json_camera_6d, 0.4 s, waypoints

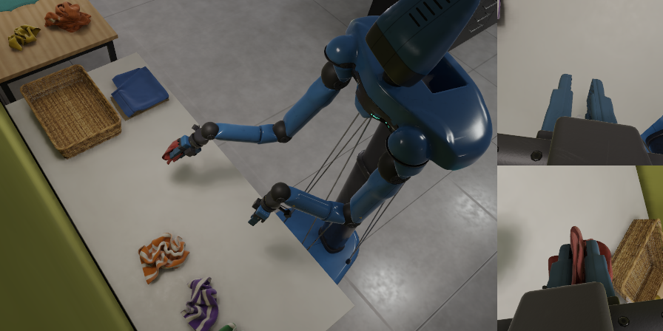R -327 -41 1834, -75 46 48, -64 -32 -70, 15. L 19 223 1700, -44 55 71, 36 -61 70, 19. Base. Camera 2554, 8 -55 -83
{"right": {"position": [-0.327, -0.041, 1.834], "rotation": [0.169, 0.827, -0.537, -0.641, -0.322, -0.697], "gripper": 0.015}, "left": {"position": [0.019, 0.223, 1.700], "rotation": [-0.820, -0.568, -0.075, 0.361, -0.614, 0.702], "gripper": 0.019}, "base": [0.000, 0.000, 0.000]}

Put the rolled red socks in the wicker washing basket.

{"right": {"position": [-0.327, -0.041, 1.834], "rotation": [0.168, 0.828, -0.535, -0.640, -0.321, -0.698], "gripper": 0.010}, "left": {"position": [0.020, 0.223, 1.700], "rotation": [-0.820, -0.568, -0.076, 0.361, -0.614, 0.702], "gripper": 0.019}, "base": [0.002, -0.017, 0.009]}
